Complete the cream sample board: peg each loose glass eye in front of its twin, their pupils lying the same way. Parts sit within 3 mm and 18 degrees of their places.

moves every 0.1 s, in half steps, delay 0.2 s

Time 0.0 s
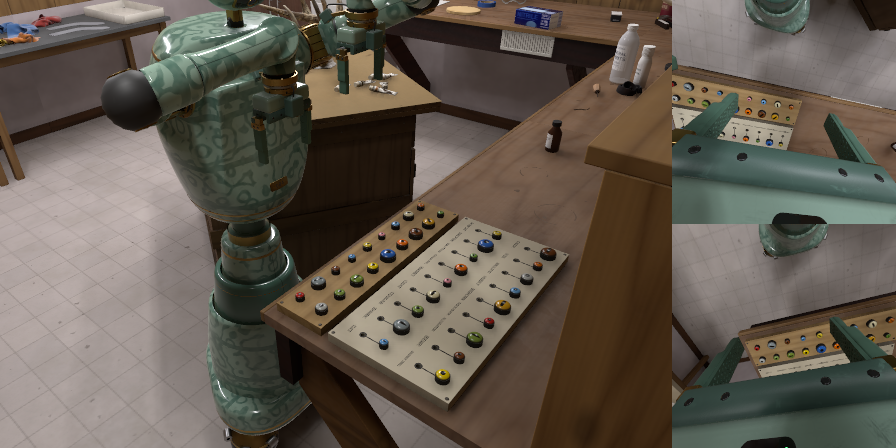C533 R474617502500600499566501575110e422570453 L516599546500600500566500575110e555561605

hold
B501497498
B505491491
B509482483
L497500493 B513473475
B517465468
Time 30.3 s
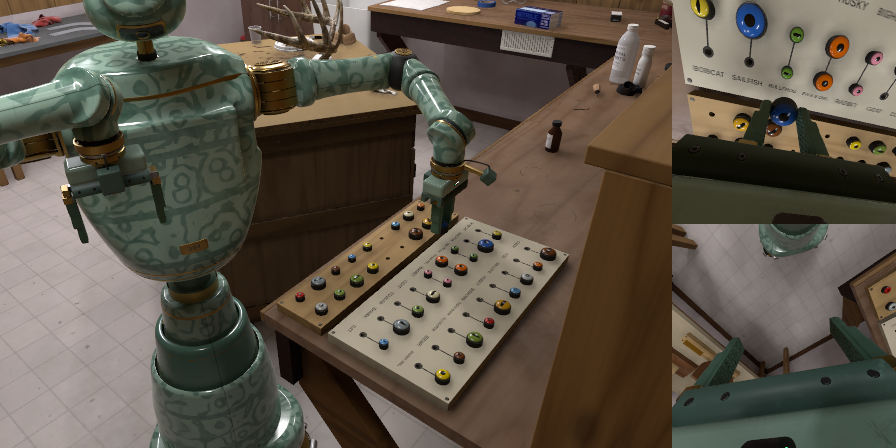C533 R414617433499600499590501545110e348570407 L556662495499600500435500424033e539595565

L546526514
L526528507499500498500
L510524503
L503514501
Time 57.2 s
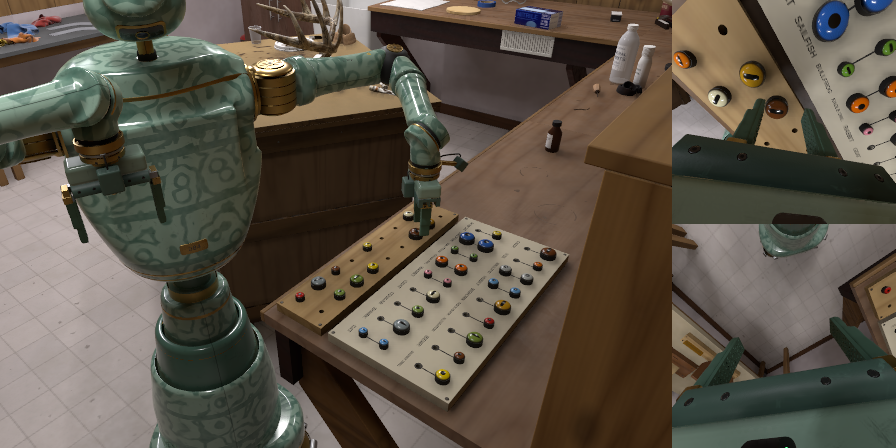C533 R414617433499600499590501544110e348570407 L546668505501600500510499401047e534595575

L501512502
hold
hold
L498498501500500500460
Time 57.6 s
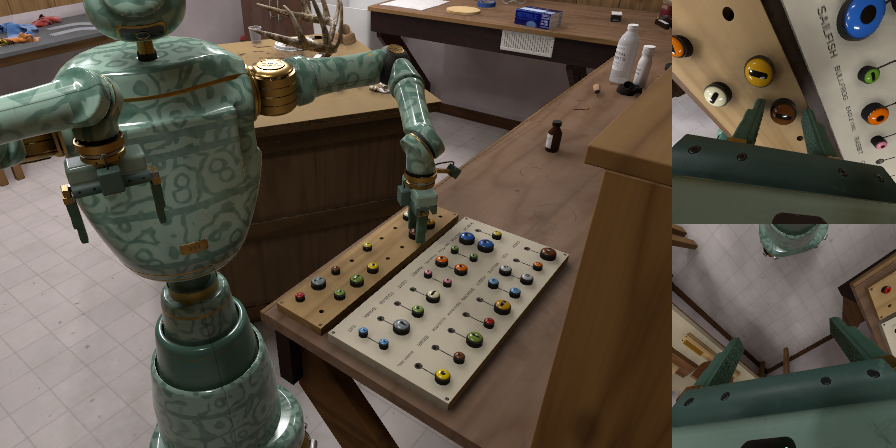C533 R414617433499600499590501545110e348570407 L545673506500600500516500401047e534595575

L498498501500500500460
L500498500500500500460
L500500500500500500490
L500500500500500500490
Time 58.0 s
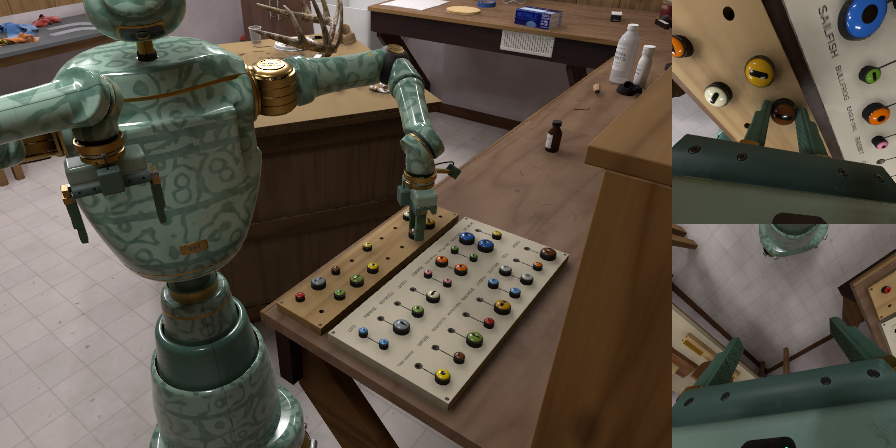C533 R414617433499600499590501545110e348570407 L545673506500600500516500401032e534595575

L500488500500504500490
L500470500500506500500
L508458499500514500500
L520454496500522500500
L545462489500526500500
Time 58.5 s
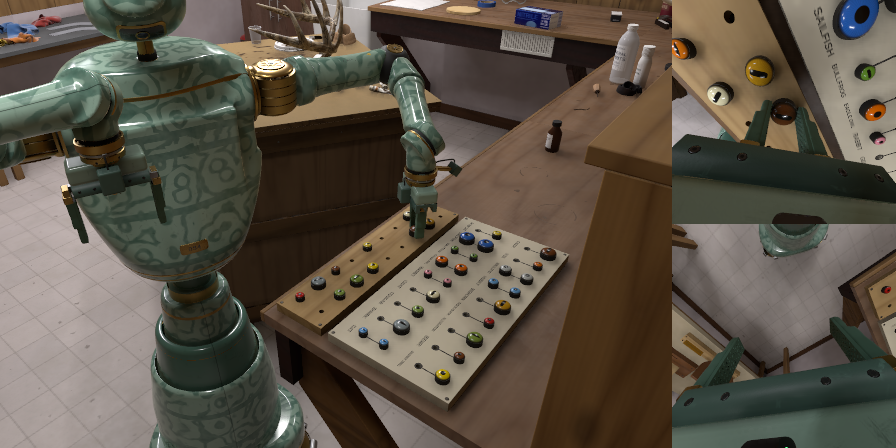C533 R414618433499600499590501545110e348570407 L545671506500600500514500401031e534595575

L568472482500530500500
L587484477500534500500
L599494474499534498500
L604498474499532498500
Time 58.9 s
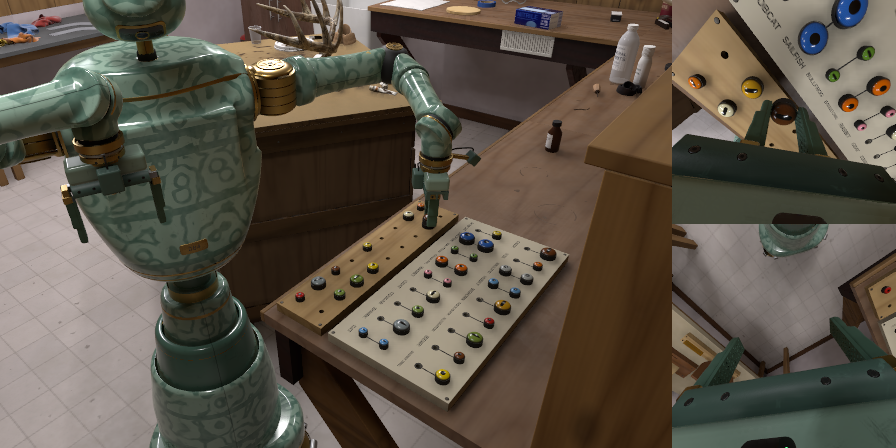C533 R414617433499600499590501545110e348570407 L554662504500600500494500400031e535594573

L604498474499532498500
L606498474499534496500e526500430
L606500474499534496500e524496418
L601502473499532496500
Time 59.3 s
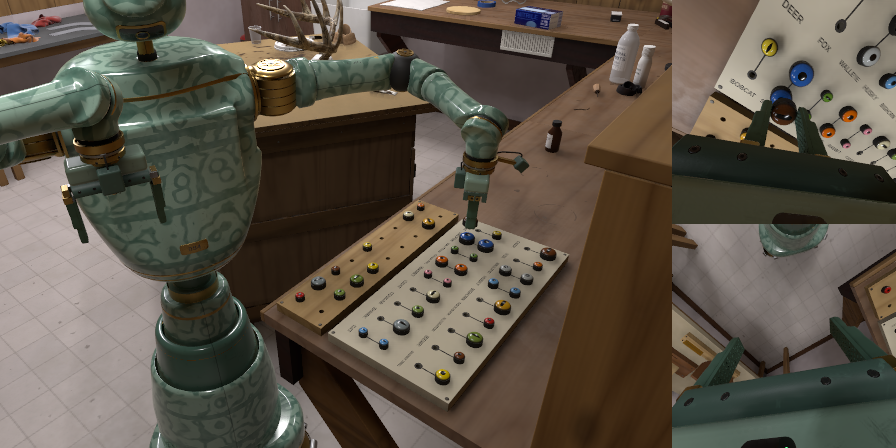C533 R414617433499600499590501545110e348570407 L576661498499600500470500405031e541595561

L591510475499532496500
L571520483499530496500
L548528490500526496500
L526528496500518496500
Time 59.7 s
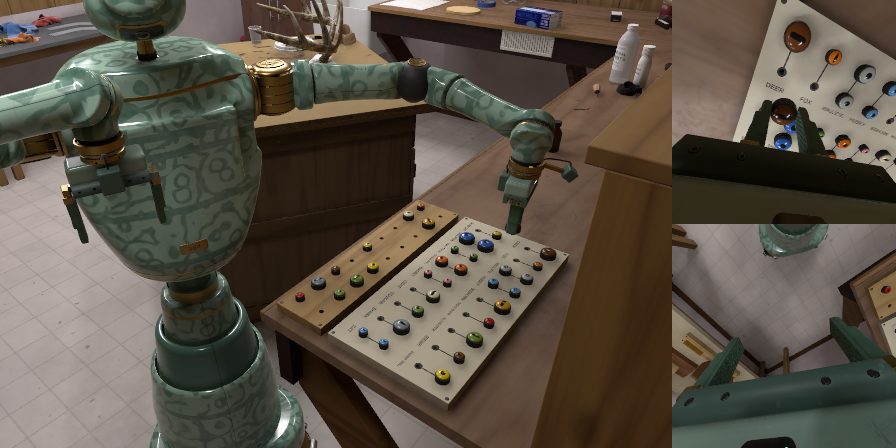C533 R414618433499600499590501544110e348570407 L597663493498600500447499415031e545595541

L510524498
L502514499
L501506502
hold
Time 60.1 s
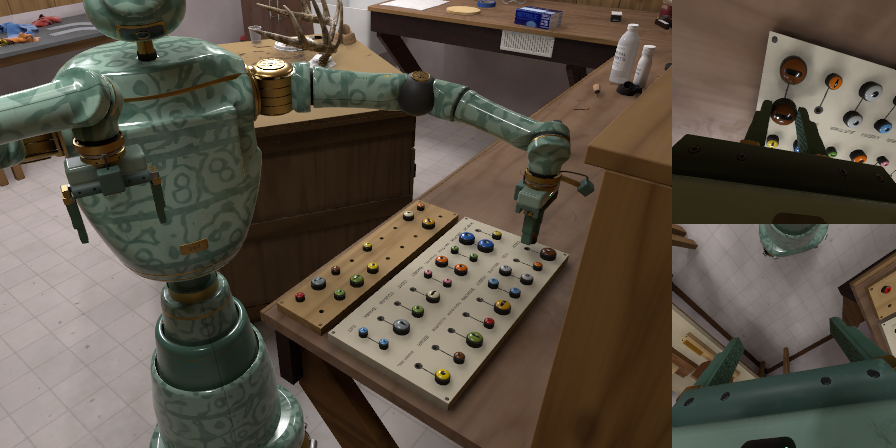C533 R414617433499600499590501545110e348570407 L604668491500600500436500423031e545598532

hold
hold
L500500500
L501502502
L501506502
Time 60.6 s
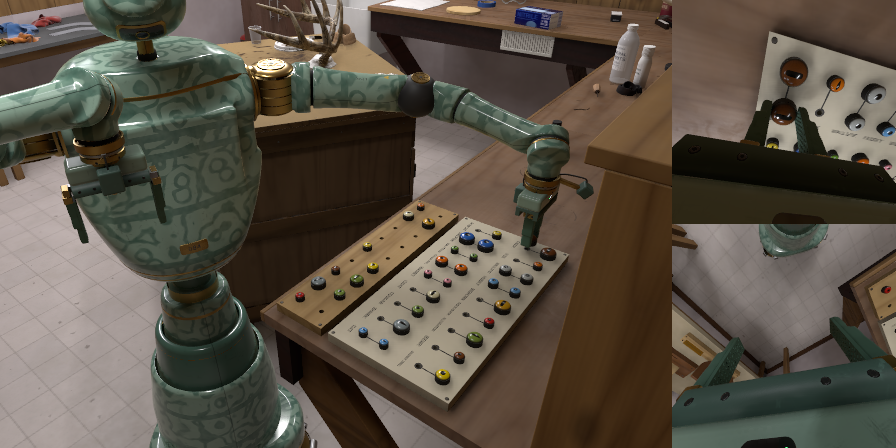C533 R414617433499600499590501545110e348570407 L604669491500600500436500423031e545599531

L499510503
L498510501
L498512501
L498516501
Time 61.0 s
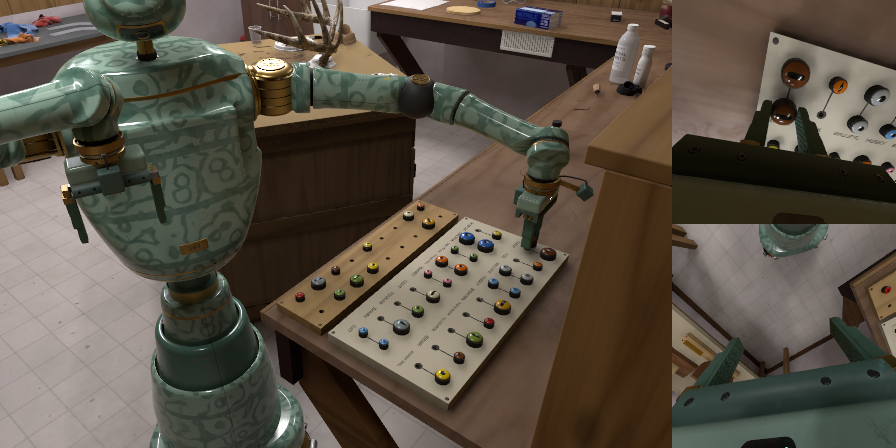C533 R414617433499600499590501545110e348570407 L604671491500600500436500423031e545600531

L500500500
hold
hold
hold
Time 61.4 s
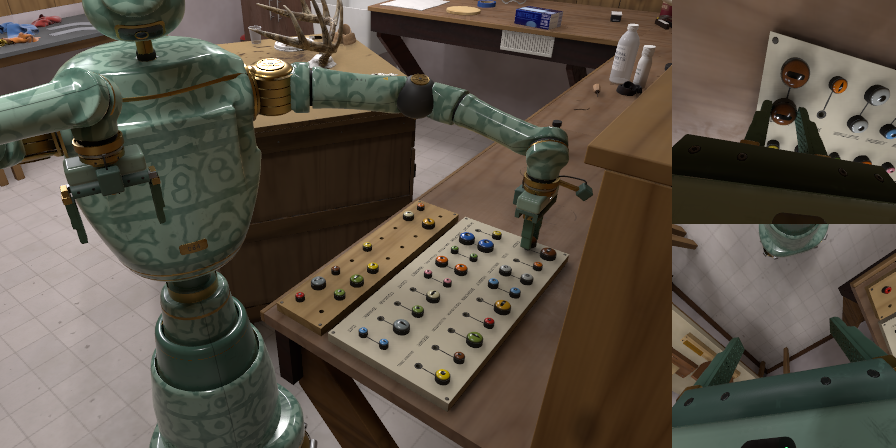C533 R414618433499600499590501545110e348570407 L604670491500600500436500423031e545600531

hold
hold
L498496501
L498494501
L498494501
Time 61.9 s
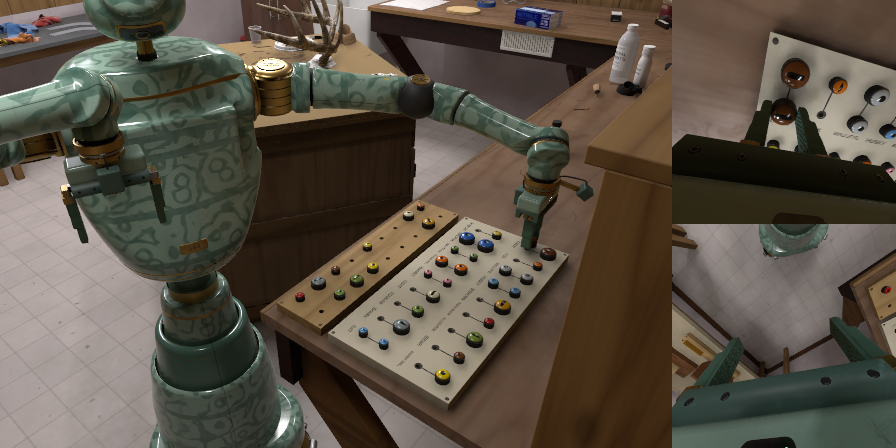C533 R414617433499600499590501545110e348570407 L604671491500600500436500423031e545600531

hold
hold
hold
hold
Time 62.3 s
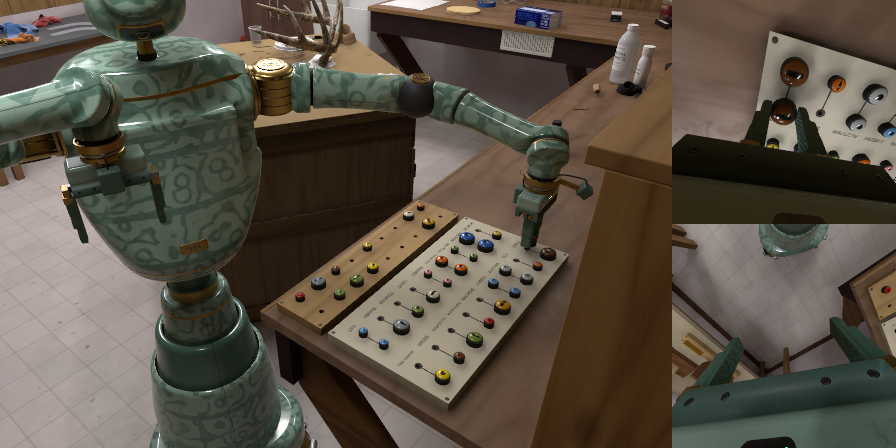C533 R414617433499600499590501545110e348570407 L604670491500600500436500423031e545599531

L498498501
L497502499
L498506501
L500510500
L500510500
L500510500
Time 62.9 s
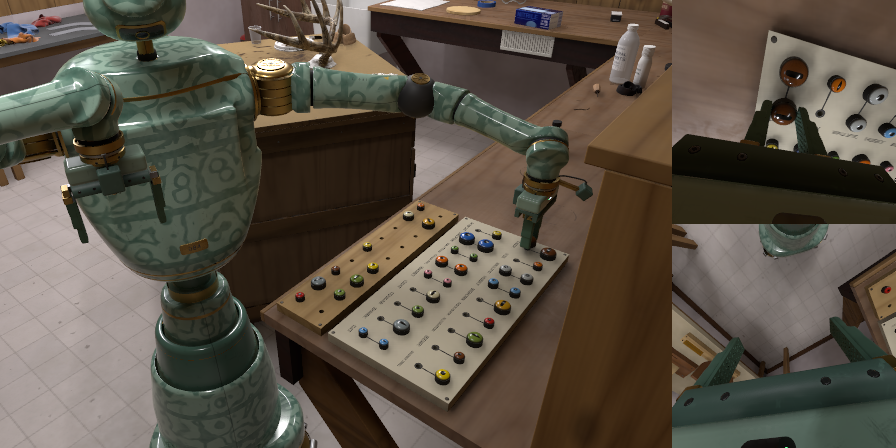C533 R414617433499600499590501545110e348570407 L603670491500600500436500423031e545599531

L500510500
L498508501
L498504501
hold
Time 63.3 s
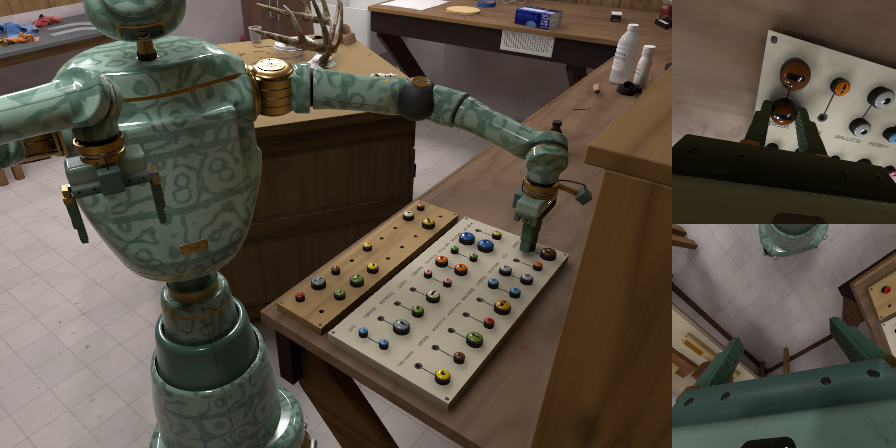C533 R414617433499600499590501545110e348570407 L604673491500600500436500423031e545601530

hold
L500502500500500500510
hold
hold
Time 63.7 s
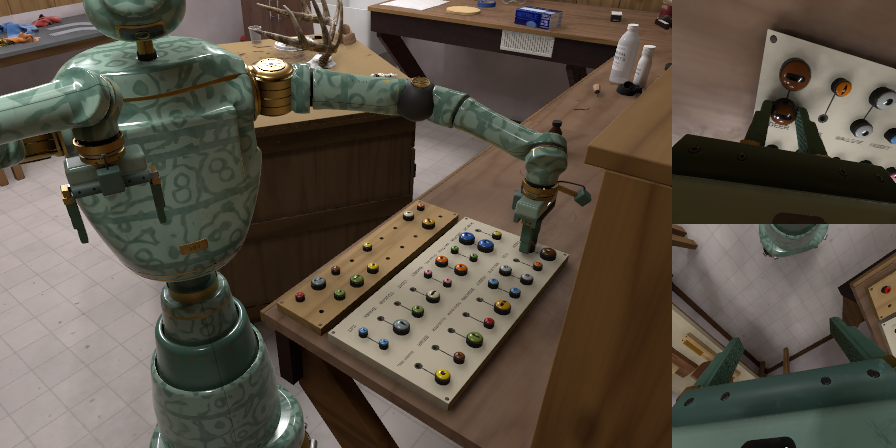C533 R414617433499600499590501545110e348570407 L603673491500600500436500423036e545601530

hold
L498494501
L499484503500496500500
L497472503500490500500
L489466511501480502500
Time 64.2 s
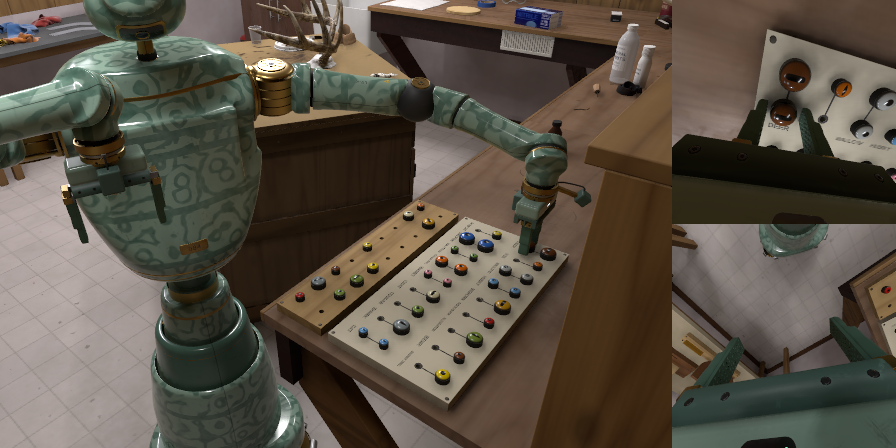C533 R414617433499600499590501545110e348570407 L603674491500600500436500423041e545601530

L476464522501472502500
L458472536500466500500
L442482550500464500500
L430492562501462502500
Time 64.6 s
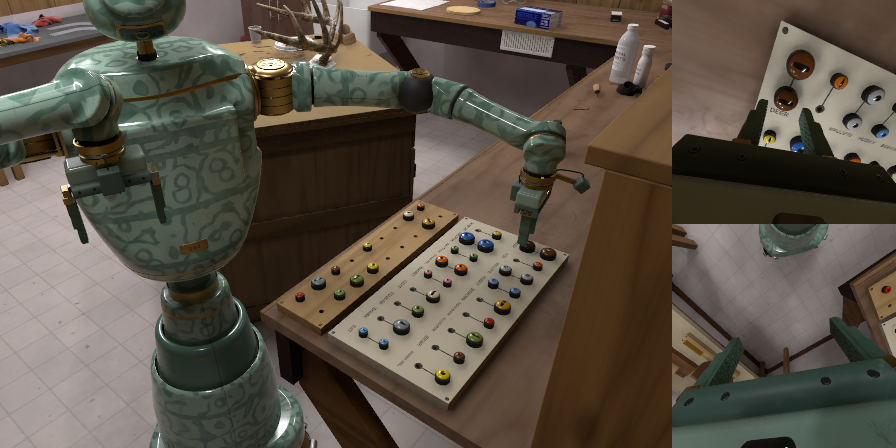C533 R414618433499600499590501545110e348570407 L601667493500600500448500415041e545597537

L422498565501462502500
L421500567501462502500
L421500567499462503500
L421502567500462504500
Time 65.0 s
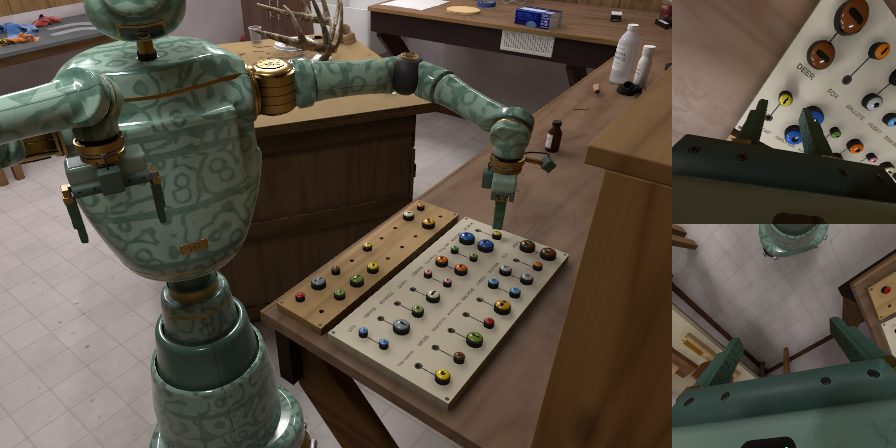C533 R414617433499600499590501545110e348570407 L589665504501600500470500405041e541595560

L422502569501462504500e452500581
L422500569501462502500e443502580
L423502567501462502500e442502572
L427510561501462504500e443502563
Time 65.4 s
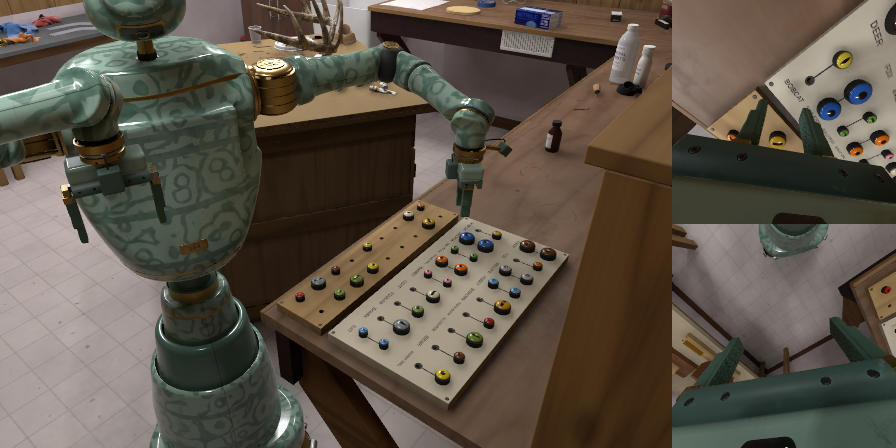C533 R414617433499600499590501544110e348570407 L571665520501600500501500400041e531594580

L437518553501462502500e449502550
L453528540501468502500e459508538
L471534524501474502500
L487530511501486502500
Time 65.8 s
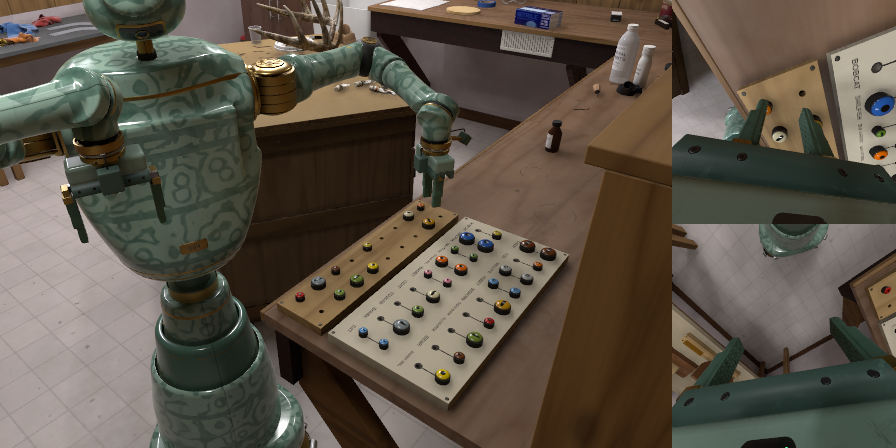C533 R414618433499600499590501545110e348570407 L555666533501600500530500404041e519595594

L498524505
hold
hold
L498498501500500500460
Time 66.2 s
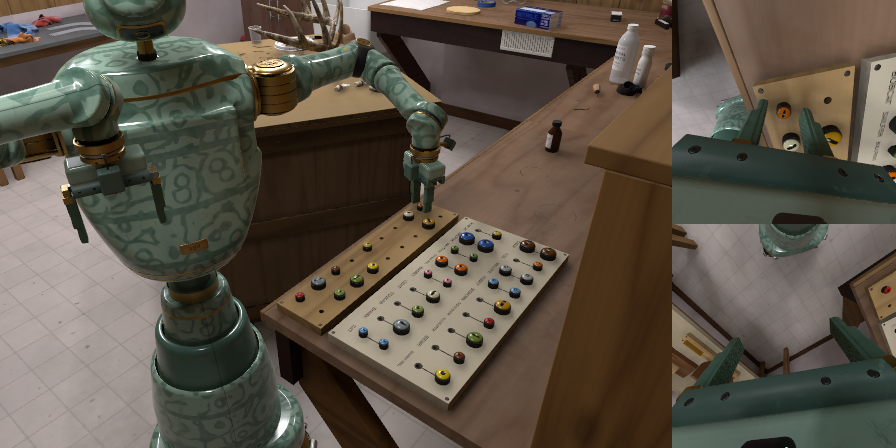C533 R414617433499600499590501545110e348570407 L552673536500600500541500409041e516597596

L498500501
hold
hold
hold
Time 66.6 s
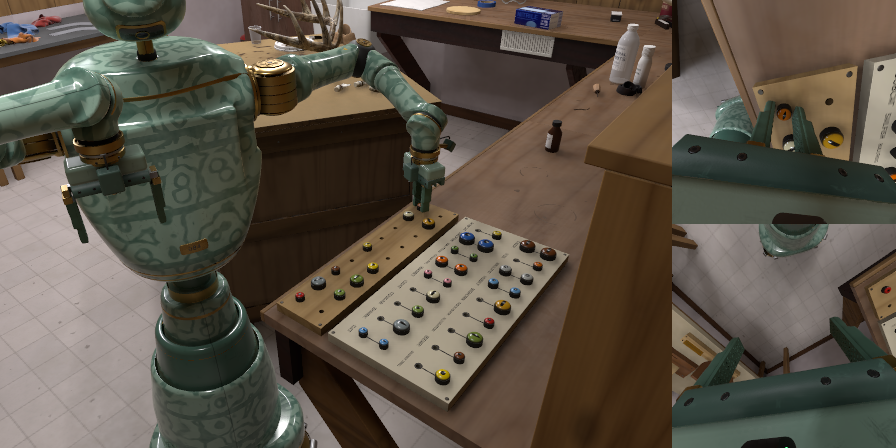C533 R414617433499600499590501545110e348570407 L552673536500600500541500409017e516597596

L500488500500502500500
L500472500500506500500
L504460494500514500500
L513456484500524500500
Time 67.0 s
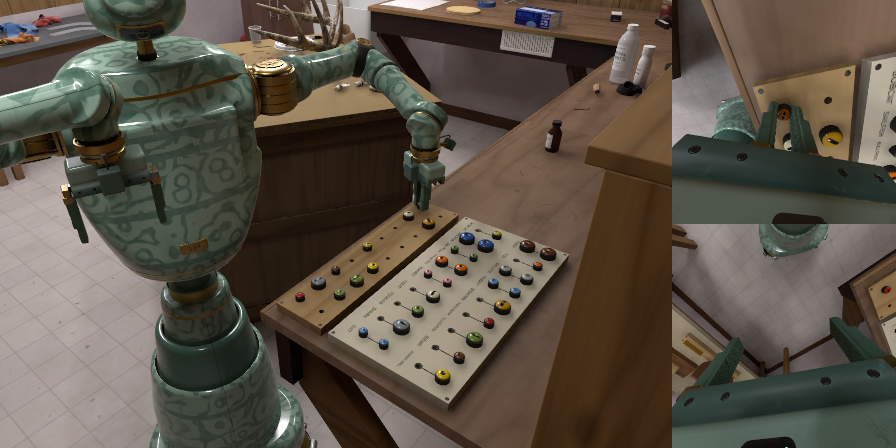C533 R414617433499600499590501545110e348570407 L552671536500600500540500408017e516596596

L526460466500532500500
L540472448500536500500
L553484432500538500500e557504443
L560492423500538500500
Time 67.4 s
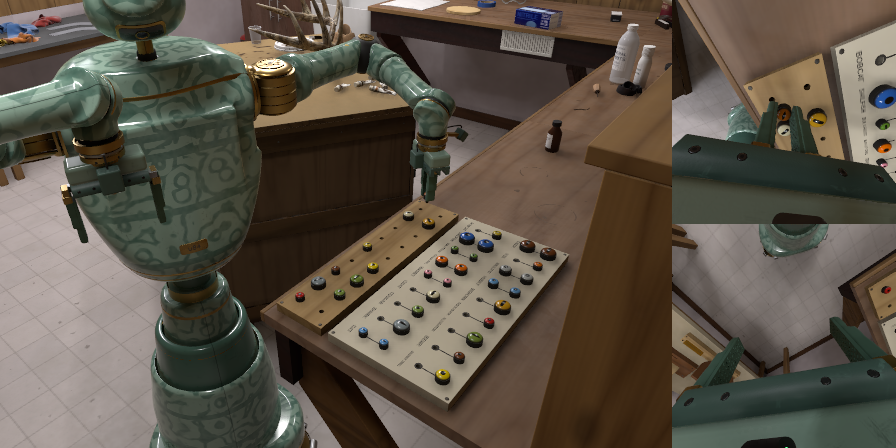C533 R414617433499600499590501545110e348570407 L556663531500600500521500402017e519593594

L563496420499538498500
L565498419499538498500
L565498419499538498500
L565498419499538498500
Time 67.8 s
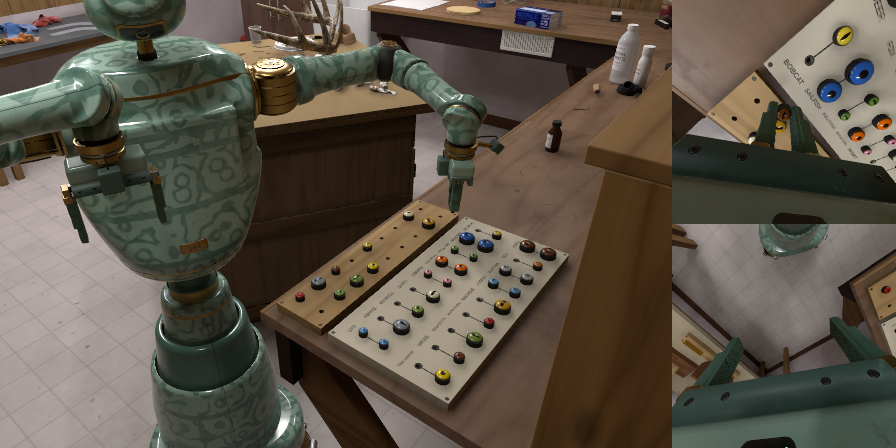C533 R414617433499600499590501545110e348570407 L567662516499600500496500400017e532594579

L564498417497538497500
L564498417497538497500
L562502422499538496500
L557508431499538496500
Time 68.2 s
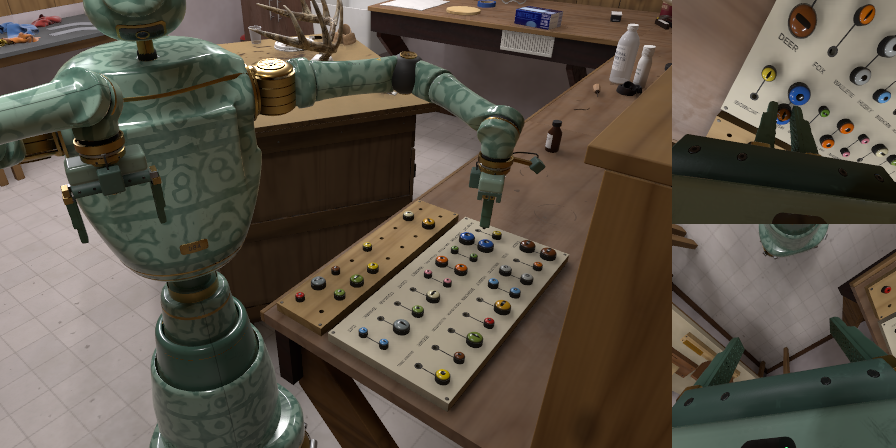C533 R414617433499600499590501545110e348570407 L582662496499600500465499406017e542595558

L545518446499534496500e508504415
L531528464499530498500
L518526480499520498500
L509524494
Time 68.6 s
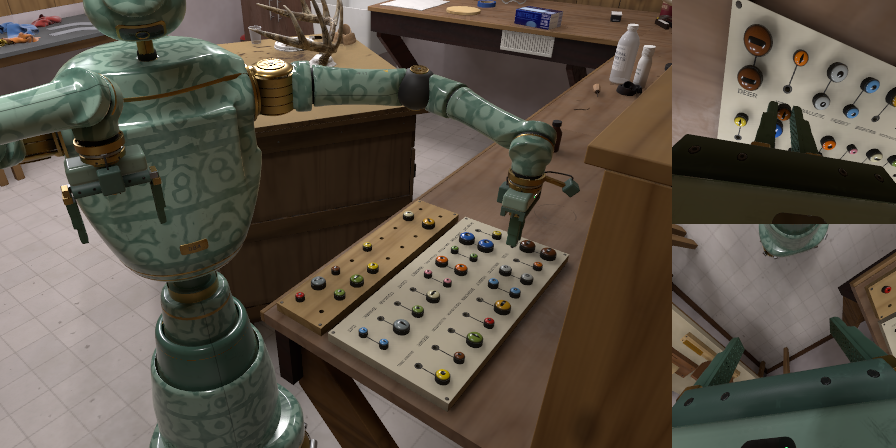C533 R414618433499600499590501545110e348570407 L593665483499600500441499419017e545597537

L503516501499502498500
hold
hold
hold
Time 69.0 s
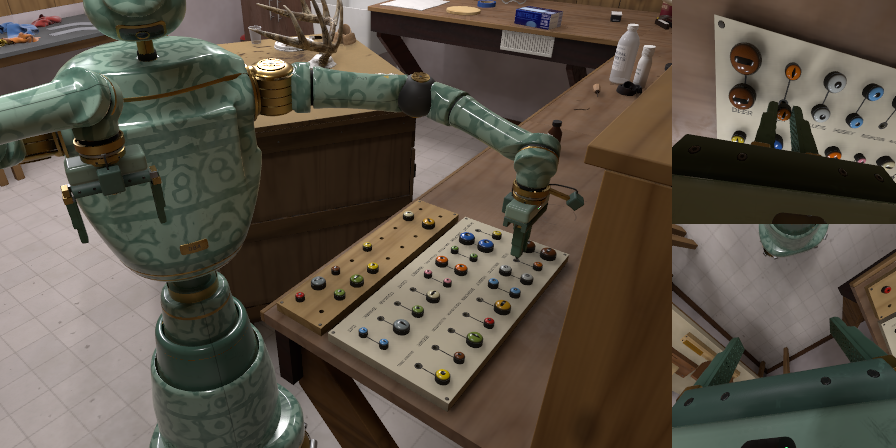C533 R414617433499600499590501545110e348570407 L595669481500600500436499424017e545599532

L500500500
L503504501
L501506502
L500508500
L500510500
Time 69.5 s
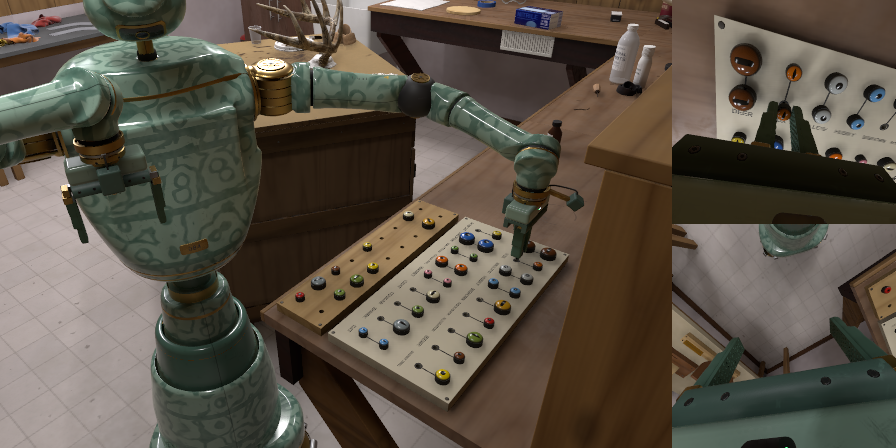C533 R414617433499600499590501545110e348570407 L595670481499600500436499423017e545599531

L500510500
L500512500
L502514499
L502510499
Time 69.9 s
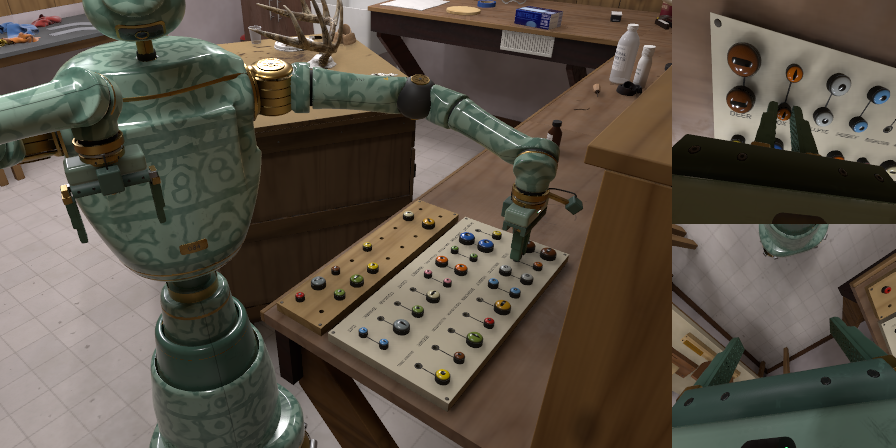C533 R414617433499600499590501545110e348570407 L595672481499600500436499423017e545600531

hold
hold
L502500499499500498528
hold
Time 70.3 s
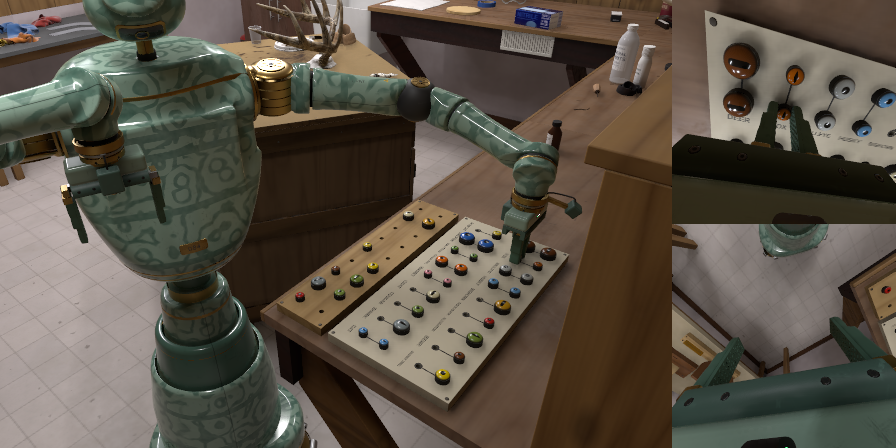C533 R414617433499600499590501545110e348570407 L595674481499600500436499423017e545601530

hold
hold
hold
L498490501500498500500
L498476501500494500500
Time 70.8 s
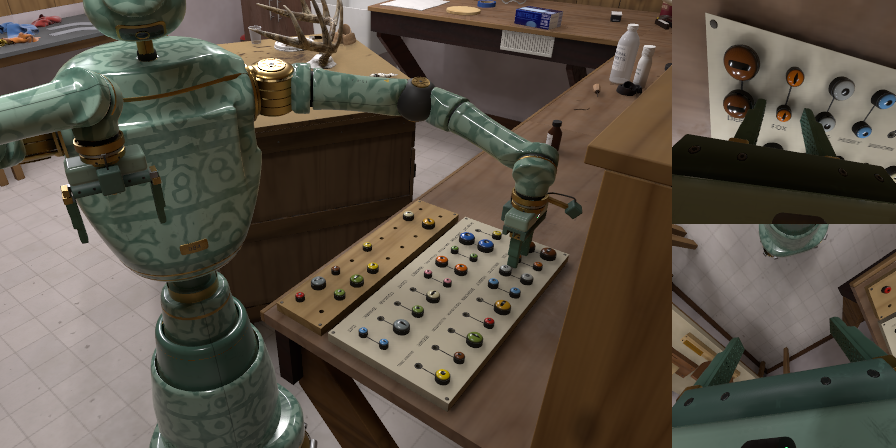C533 R414617433499600499590501544110e348570407 L595674481500600500436500423045e545601530

L492466507500486500500
L483464517501478502500
L467470530501472502500
L450480543503470501500
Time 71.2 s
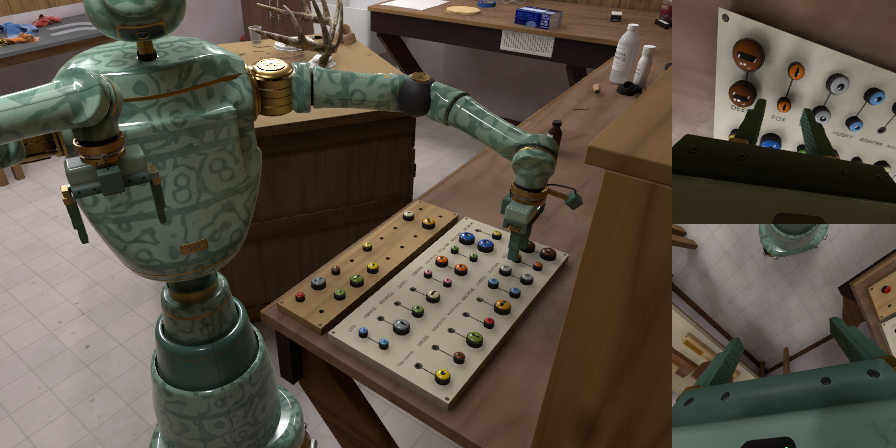C533 R414618433499600499590501545110e348570407 L594669482500600500442500419045e545599533

L438488554500468500500
L429496560500466500500
L424500564501466502500
L424500564501468504500
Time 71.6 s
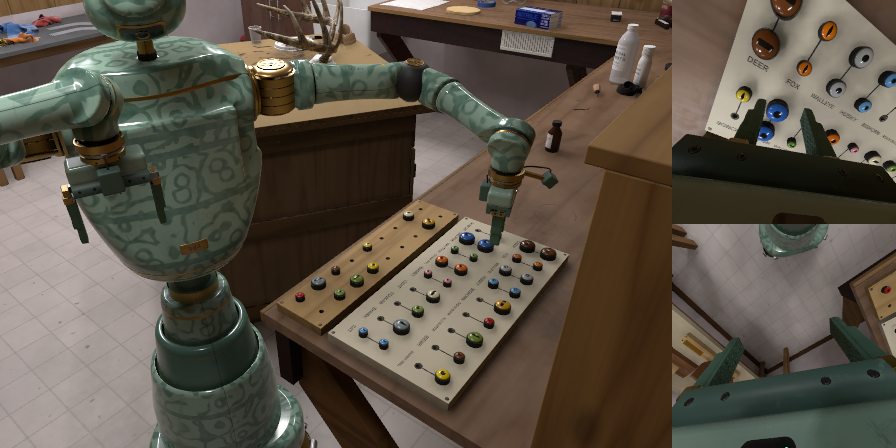C533 R414618433499600499590501545110e348570407 L585665490501600500459500409045e544596549

L425500566501468504500
L425502566501466502500
L430508562501466502500
L436514555501468502500
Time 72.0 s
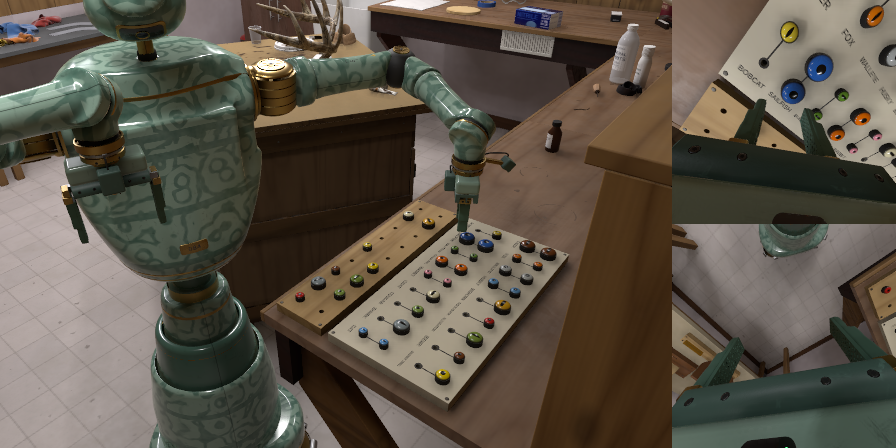C533 R414618433499600499590501544110e348570407 L567665505501600500486500401045e538595568

L450524541501470502500e474504543
L466532528501474502500
L482532515501484502500
L492528507501494502500
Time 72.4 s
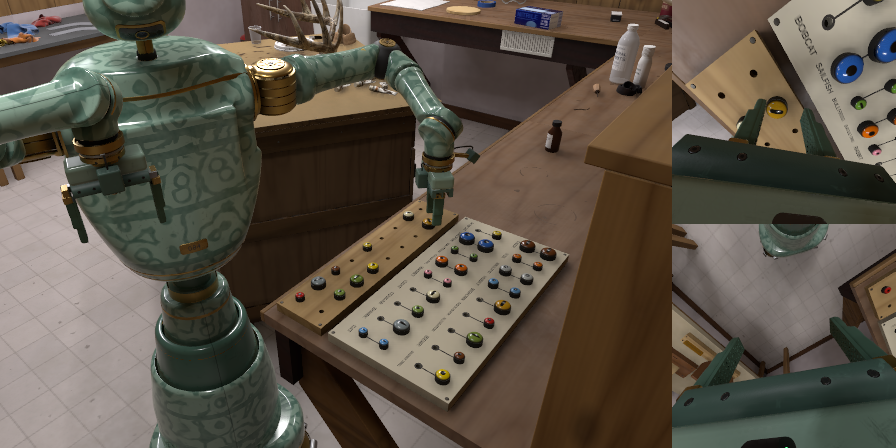C533 R414617433499600499590501545110e348570407 L555668515501600500510500400045e531593580

L498516501
L500506500
hold
hold
